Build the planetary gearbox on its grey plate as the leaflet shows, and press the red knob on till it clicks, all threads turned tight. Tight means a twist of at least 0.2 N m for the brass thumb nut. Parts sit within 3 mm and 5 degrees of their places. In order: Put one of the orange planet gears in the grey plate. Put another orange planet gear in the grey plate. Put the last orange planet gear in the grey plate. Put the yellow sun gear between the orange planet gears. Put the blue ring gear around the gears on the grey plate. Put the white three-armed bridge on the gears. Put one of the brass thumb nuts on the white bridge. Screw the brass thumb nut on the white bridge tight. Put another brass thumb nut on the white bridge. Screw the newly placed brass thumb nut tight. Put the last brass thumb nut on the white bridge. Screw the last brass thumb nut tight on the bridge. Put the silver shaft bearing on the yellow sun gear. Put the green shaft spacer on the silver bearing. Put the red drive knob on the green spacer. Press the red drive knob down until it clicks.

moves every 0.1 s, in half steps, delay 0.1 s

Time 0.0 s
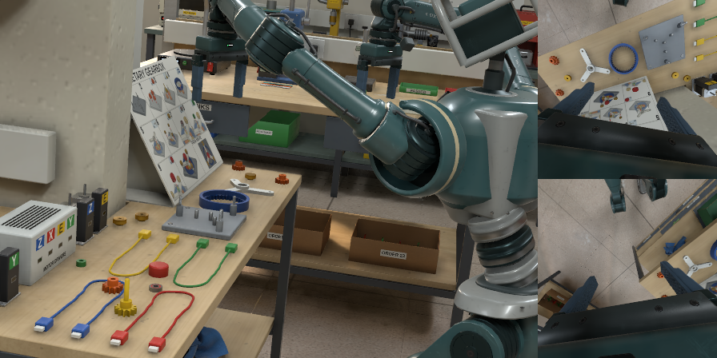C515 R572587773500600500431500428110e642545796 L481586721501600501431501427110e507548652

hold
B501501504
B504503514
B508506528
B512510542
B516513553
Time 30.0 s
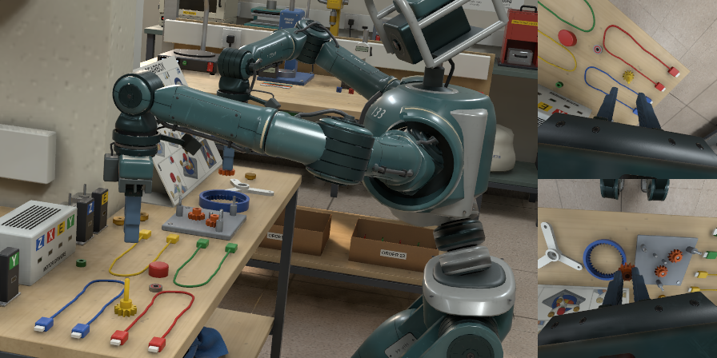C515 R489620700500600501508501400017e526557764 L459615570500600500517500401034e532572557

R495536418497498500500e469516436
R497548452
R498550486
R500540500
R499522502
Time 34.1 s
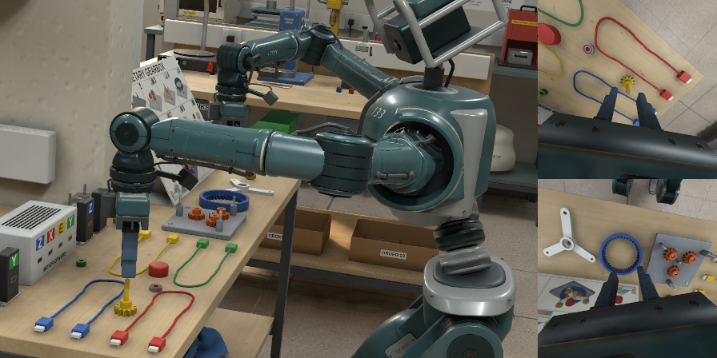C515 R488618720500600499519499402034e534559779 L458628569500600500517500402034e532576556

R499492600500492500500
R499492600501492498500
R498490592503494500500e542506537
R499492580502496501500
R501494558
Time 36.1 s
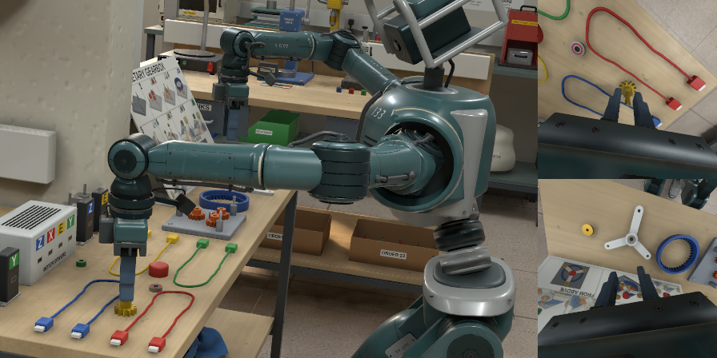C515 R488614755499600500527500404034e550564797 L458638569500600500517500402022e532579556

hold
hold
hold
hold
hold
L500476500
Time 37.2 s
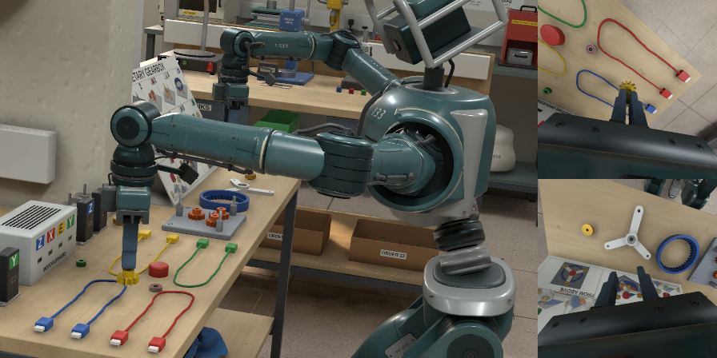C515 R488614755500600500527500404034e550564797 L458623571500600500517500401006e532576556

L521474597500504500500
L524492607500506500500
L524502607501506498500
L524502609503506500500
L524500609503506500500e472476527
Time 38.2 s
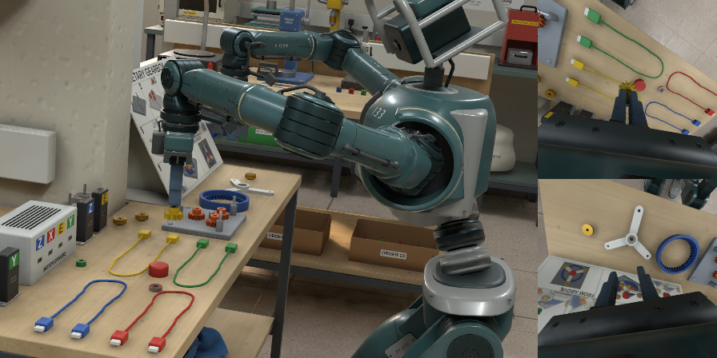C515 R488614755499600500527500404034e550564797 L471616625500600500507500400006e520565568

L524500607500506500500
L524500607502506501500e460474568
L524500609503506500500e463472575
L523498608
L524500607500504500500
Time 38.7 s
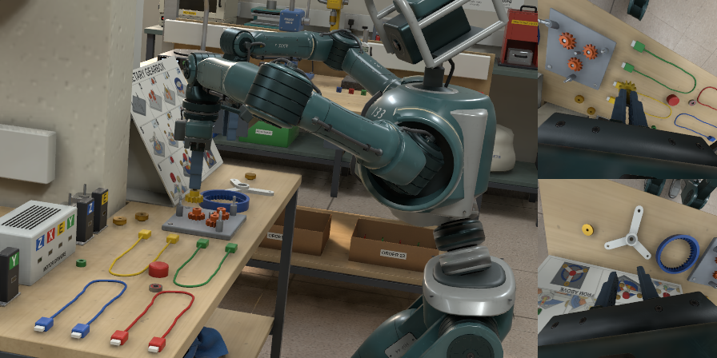C515 R488614755499600500527500404034e550563797 L477616654500600500502500400006e508558586

L524504604
L523518598e477492583
L518534582e481502574
L511548549502502501500e484514543
L503554515e488520516
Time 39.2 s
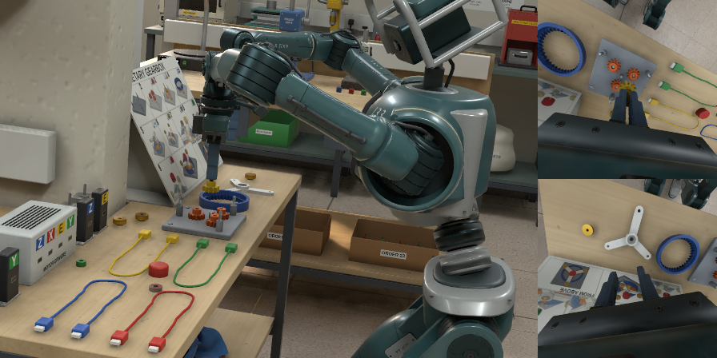C515 R488614755500600500527500404034e550564797 L483620681500600499500499400006e500555609

L500542500
L498524499
L500510500
hold
hold
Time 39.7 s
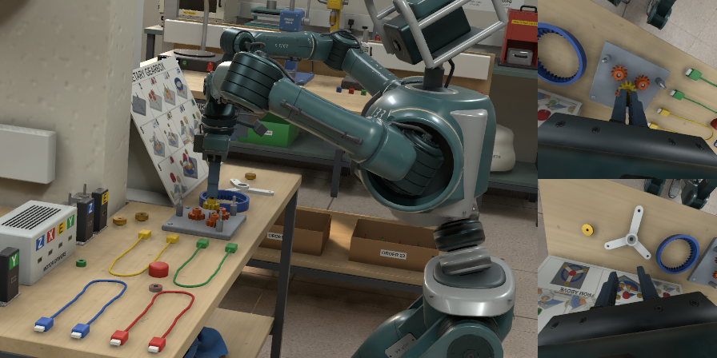C515 R488614755499600500527500404034e550564797 L484629683500600500499500400006e498559611

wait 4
L498504499
L498508499501502498500
L501514498
L500516500500500500500
L500518500
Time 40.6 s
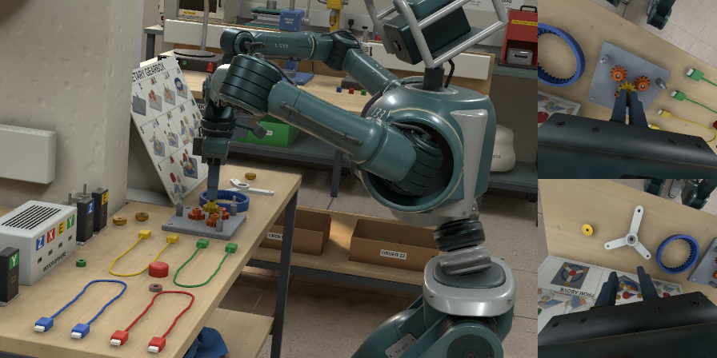C515 R488614755500600500527500404034e550564797 L484631683500600500498500400006e498560611

L500518500
L500518500
L500516500
L500510500
hold
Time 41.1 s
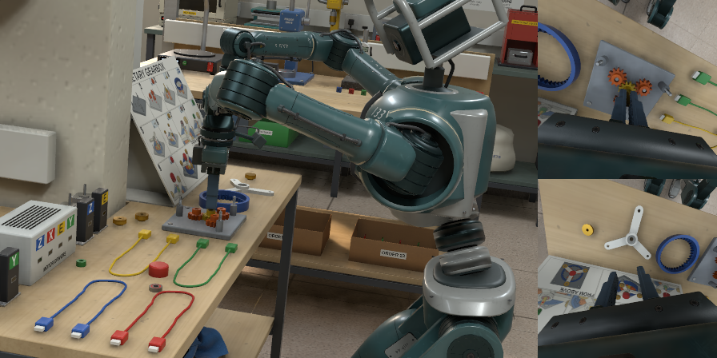C515 R488614755499600500527500404034e550564797 L484635683500600500499500400006e497562611

hold
L500502500500500500510
L500500500
hold
hold
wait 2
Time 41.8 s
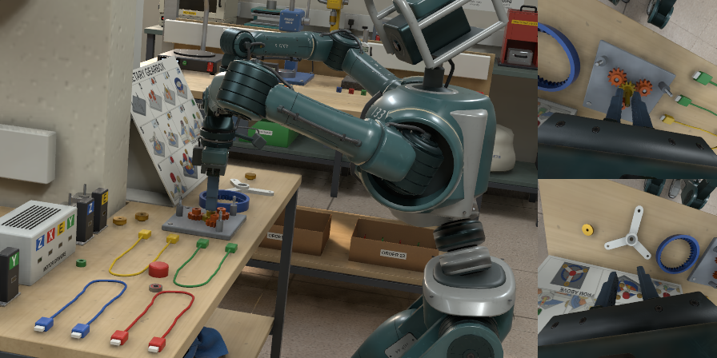C515 R488614755500600500527500404034e550564797 L484635683500600500499500400016e497562611

L500478500
L497456498
L492434484500502500500
L487426465500504500532e520470465
L475448438500506500500e521482446
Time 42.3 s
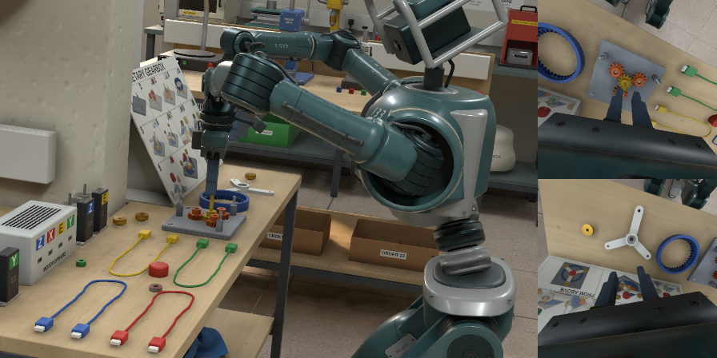C515 R488614755499600500527500404034e550564797 L483625681500600500498500400016e499559609

R500502497 L466474413500508500500e522500429
R496508482500498500500 L463492401498508499500e522512421
R494514462500494500500 L461492400498508499500e524516425
R489524439500490500500 L461492402498508499500e527516432
R484534419500488500500 L461492402500508500500e529516436
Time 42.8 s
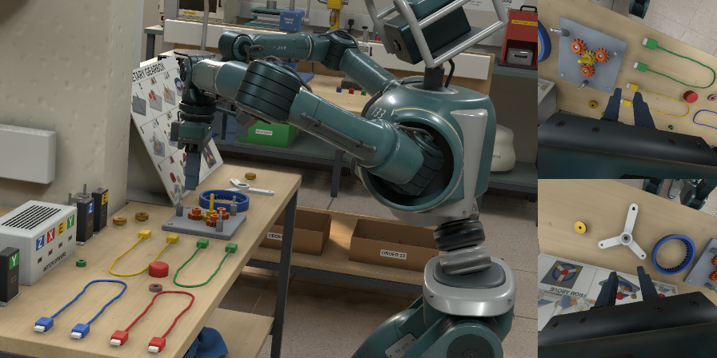C515 R487617750499600500529500404034e548564795 L474619657500600500490500400026e505559591

R485544418500486500500 L461492402499508502500
R488550430498486499500 L461492400499508502500
R494552455498490499500 L461492402498508499500
R496546479 L461492402498506499500
R499532494 L465492410500504500500
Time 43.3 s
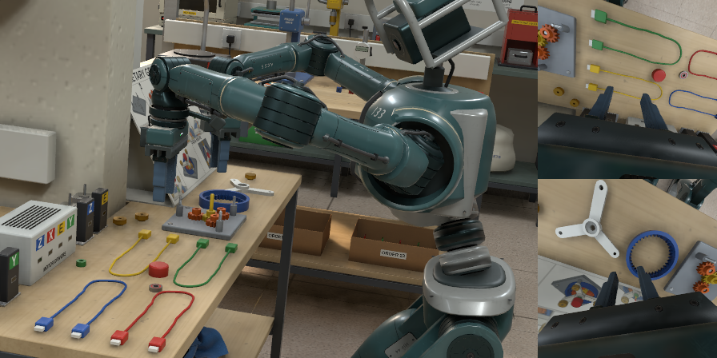C515 R484629733500600500539500408034e536567786 L463616630500600500483500401048e513564575

R500518500 L468492420499502502500e520506477
R500508500e501494498 L477494442
Re501494498 L485496463
L493498482
hold
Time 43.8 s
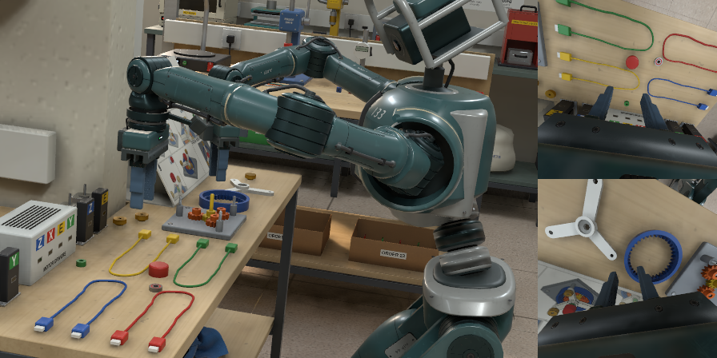C515 R484633732500600500539500408034e535568785 L457615614500600500482500402048e517566570

hold
hold
hold
R499514502500498500488
R499528502
R499534502
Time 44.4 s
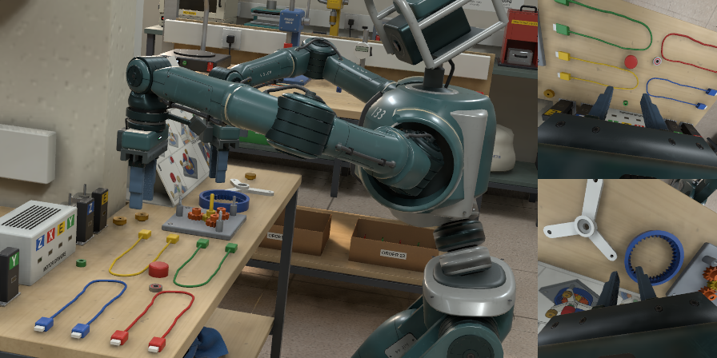C515 R484635733500600500540500408025e535569786 L457615614500600500482500402048e518566570

R500532500
R500524500
R500514500
R500508500
hold
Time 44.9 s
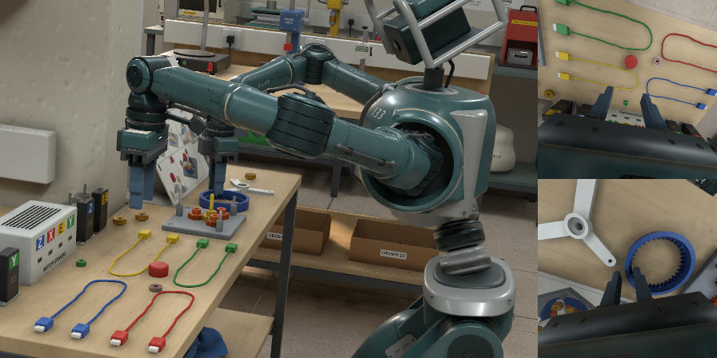C515 R484641733500600500540500408022e534572786 L457615614500600500482500402048e518566570

R500502500
R500500500500500500478
hold
hold
hold
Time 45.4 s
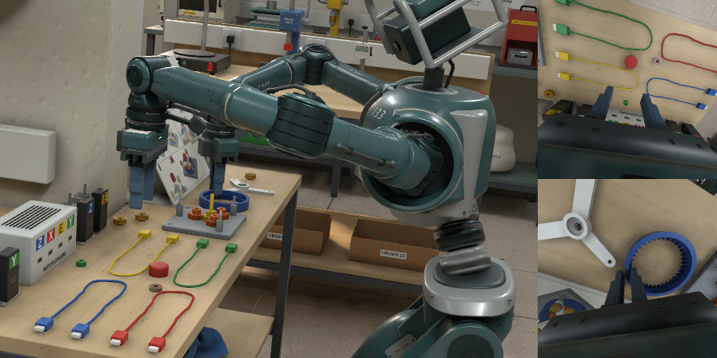C515 R484641733500600500540500408008e534572786 L457615614500600500482500402048e518566570

hold
hold
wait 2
R500482500
R500458500
R500432500
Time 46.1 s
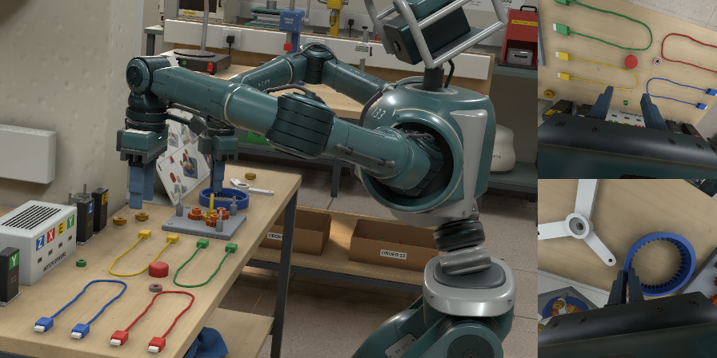C515 R483639733500600500540500408006e534572786 L457615614500600500482500402048e518567570

R500414497500502500500e511458496
R498408486500504500500
R497416468500506500500
R493442440501506498500
R492468416501506498500
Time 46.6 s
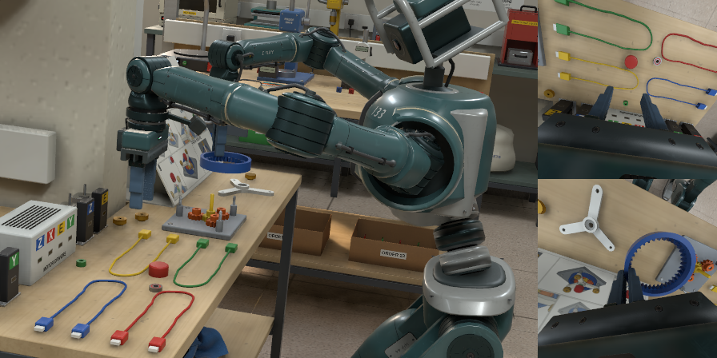C515 R483617728500600500537500407006e536562783 L457615614500600500482500402048e518566570

R489488403500508500500e461482430
R490500401499508502500e463488426
R490506404499506502500e465496428
R491516410498506499500e468504430 L500500500
R493544437
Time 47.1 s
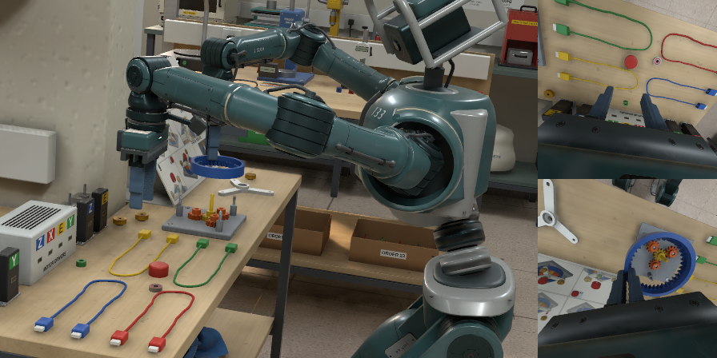C515 R480616700501600500531500405006e524558760 L457615614499600500482500402048e518566570

R498572470499502502500
R500570493499502502500
R500552500
R500532500
R500520500
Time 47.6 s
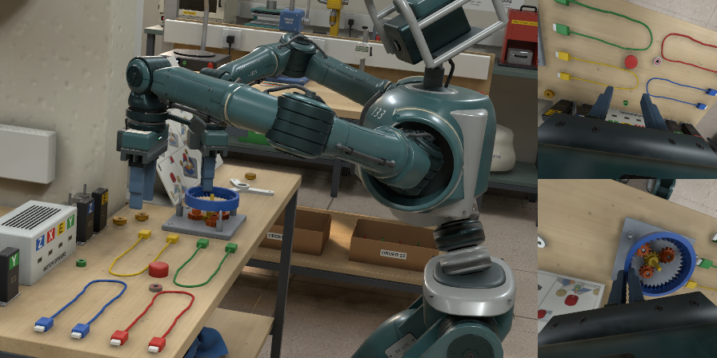C515 R480631696500600500529500404006e520565758 L457615614500600500482500402048e518566570

hold
hold
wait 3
R500506500
R500512500
R500514500
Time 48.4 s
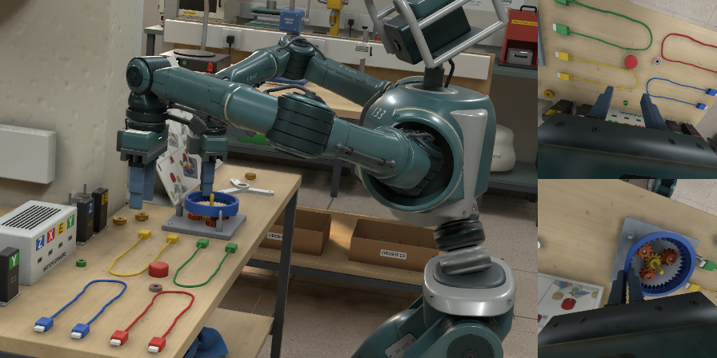C515 R480633696500600500529500404006e520566758 L457615614500600500482500402048e518566569

R501514498500498500500
R501514498
R500516500
R500516500
R500516500
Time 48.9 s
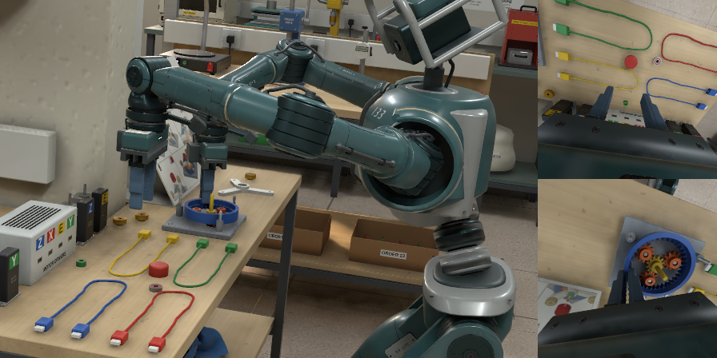C515 R480636696500600500530500405006e519568757 L457615614500600500482500402048e518566569

R500510500
hold
hold
R500500500500500500510
R500500500500500500509
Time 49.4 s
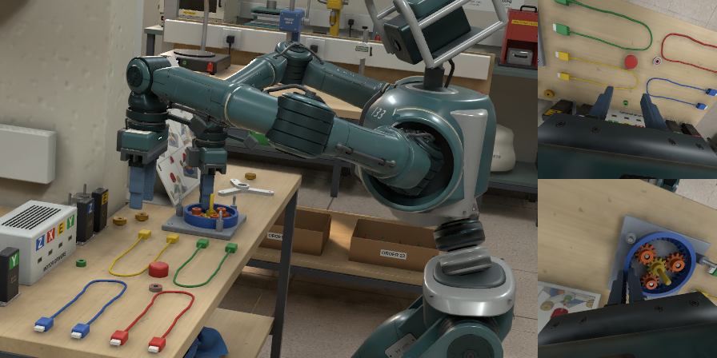C515 R480638696500600500530500405006e519569757 L457615614500600500482500402048e518566569

hold
hold
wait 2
R499478502
R499454502
R501428506e515458504
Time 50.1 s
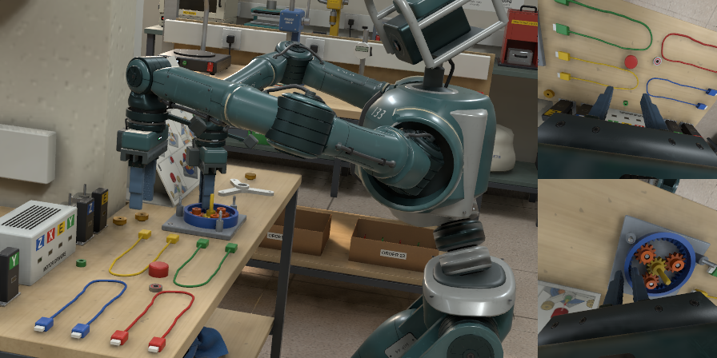C515 R480637696500600500530500405015e519568758 L457615614500600500482500402048e518566569

R505416519500502500539
R515440552
R525474582
R529498598
R532502600
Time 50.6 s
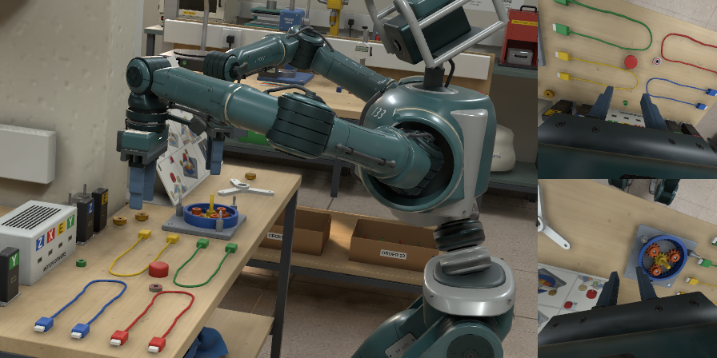C515 R483621706500600500529500404035e526560767 L457615614500600500482500402048e518566569

R532504600e555504580
R529504600e560504573
R530506599501502498500e562510570
R532506600e564516567
R530516596e563520559
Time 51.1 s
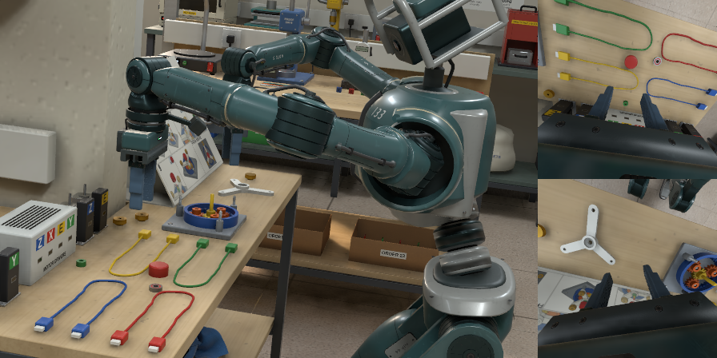C515 R491622734500600500529500404054e541562789 L457615614500600500482500402048e518566569

R527526586
R517538556
R508544526
R502536507
R500522503
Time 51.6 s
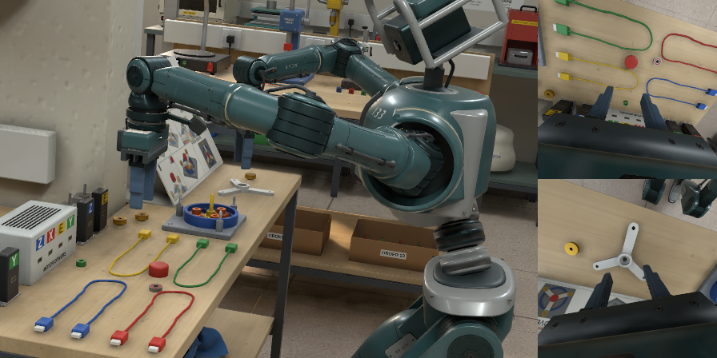C515 R497630752500600500528500404054e553569800 L457615614500600500482500402048e518567569

R500510500
hold
hold
hold
hold
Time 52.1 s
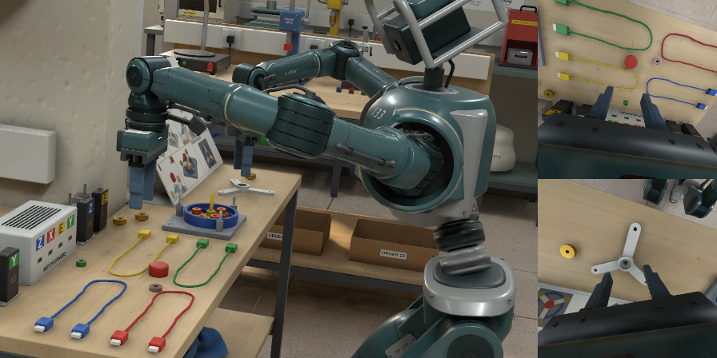C515 R497633752500600500528500404054e553570801 L457615614500600500482500402048e518566570

R503512502500500500492
R505526504
R506534505
R505534504
R503526502
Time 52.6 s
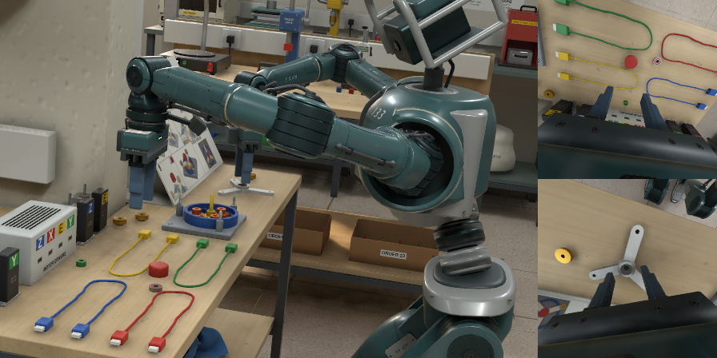C515 R498639753500600500528500404046e553572801 L457615614500600500482500402048e518566570

R500516500
R500508500
R500504500
hold
R500500500500500500460
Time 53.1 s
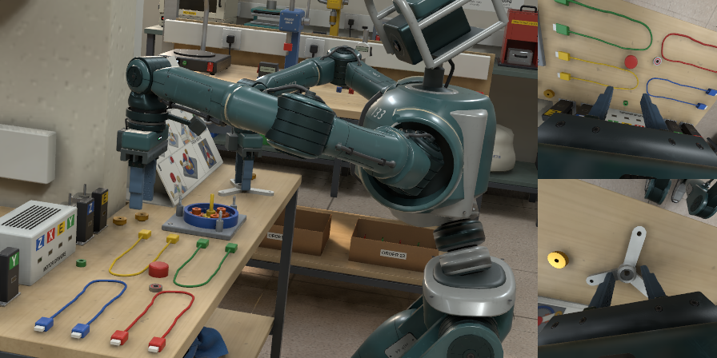C515 R498642753500600500528500404046e553574802 L457615614500600500482500402048e518566570

R500500500500500500460
R500500500500500500460
R500500500500500500467
hold
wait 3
R500480500e503488500
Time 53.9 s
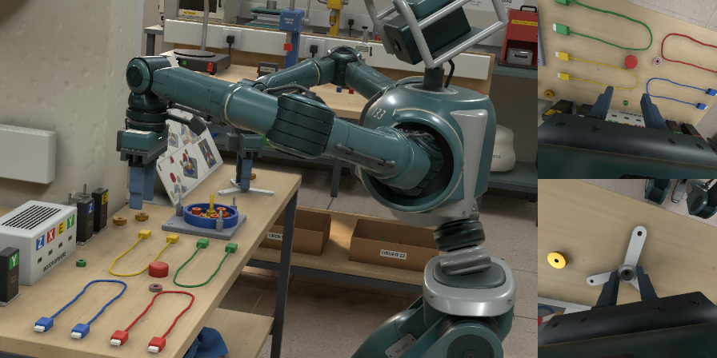C515 R498642753500600500528500404031e553574802 L457615614500600500482500402048e518566570

R500456500e508474499
R500428500
R498412499500502500500
R496410495500514500500
R497422485500528500500
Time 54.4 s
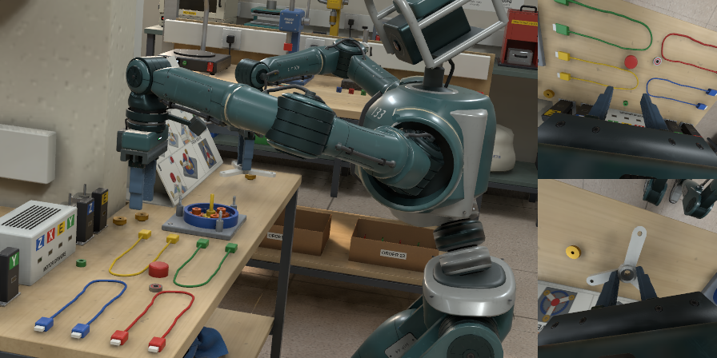C515 R498626753500600500527500404031e555566801 L457615614500600500482500402048e518566569

R492436464500534500500
R490456444500534500500e468464466
R485476431500536500500e460464457
R483492424500536500500
R483500424500534500500
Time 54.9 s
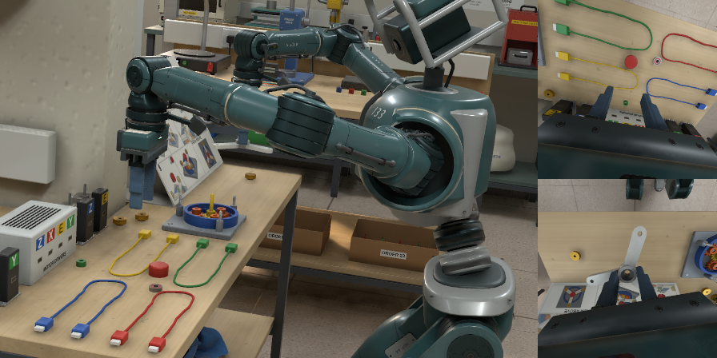C515 R496613742500600500498500400031e549559794 L457615614499600500482500402048e518566570

R484500422500534500500
R484500422499534502500
R484502419497534500500e461480442
R484502422498536499500
R484500422500536500500
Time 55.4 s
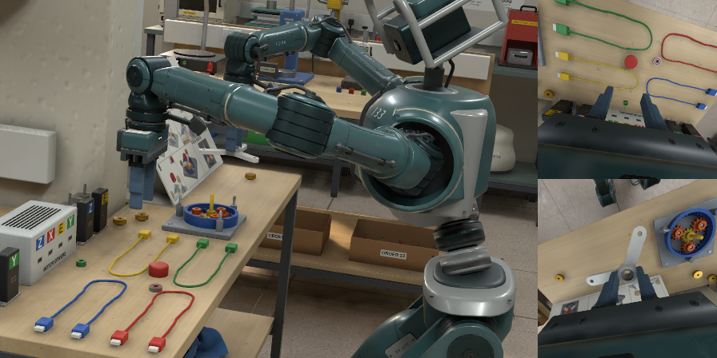C515 R491613720500600500466500406031e537554779 L457615614500600500482500402048e518566570

R482500421499534502500
R482500421499534502500
R484500422500534500500e474488429
R484502422500530500500e476490426
R482510418499518502500e474502425
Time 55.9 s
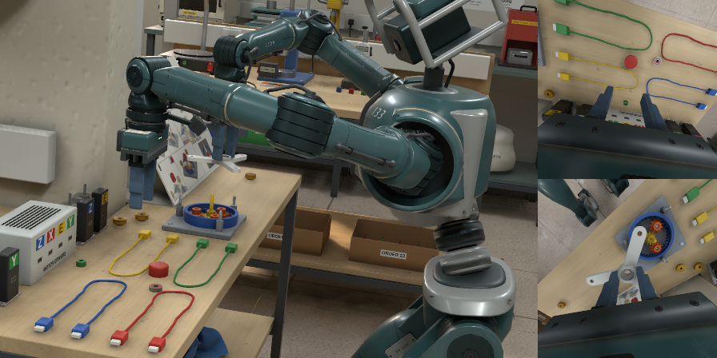C515 R487613699500600500438500422031e528551761 L457615614500600500482500402048e518566570

R484522422499506502500e474514429
R490536447
R497542478
R498536496
R500522500500500500500
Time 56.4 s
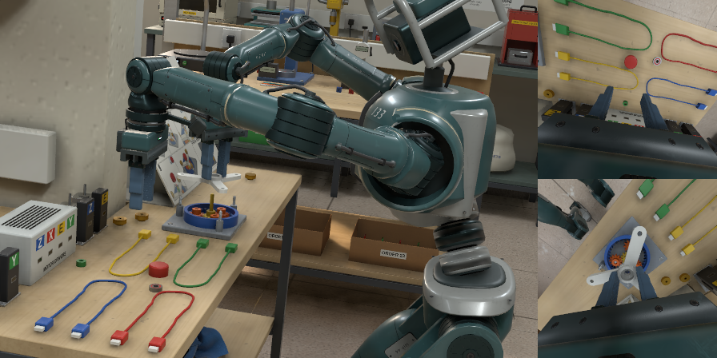C515 R484620683500600500431500427031e522554746 L457615614500600500482500402048e518566569

hold
hold
hold
R499500502
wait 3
R500504500
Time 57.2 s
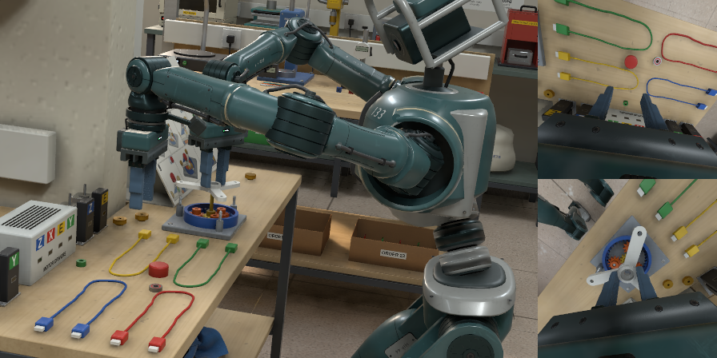C515 R483623683500600500431500427031e522555746 L457615614500600500482500402048e518566569

R502510501
R502516501
R499518502
R500518500
R501518498
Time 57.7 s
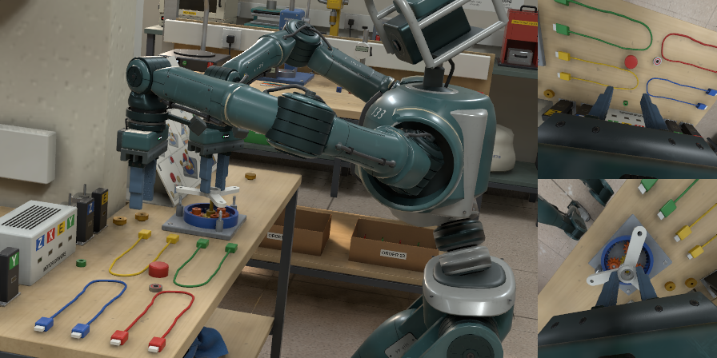C515 R483627684500600500431500427031e521556746 L457615614500600500482500402048e518566569

R500520500
R500518500
R500512500
hold
hold
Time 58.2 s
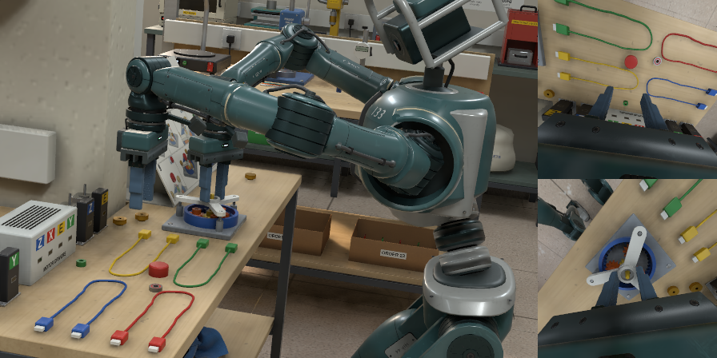C515 R484631684500600500431500427031e520558746 L457615614500600500482500402048e518566569

hold
R500506500
R500512500
R500516500
R500516500
hold
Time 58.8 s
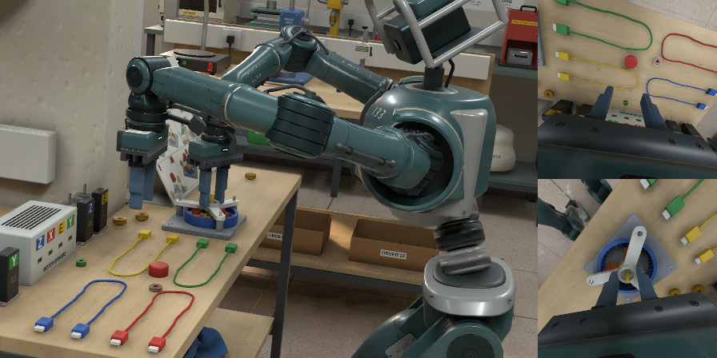C515 R483634684500600500431500427031e520560746 L457615614500600500482500402048e518566569

hold
hold
R500502500500500500510
R500500500
R500498500
hold
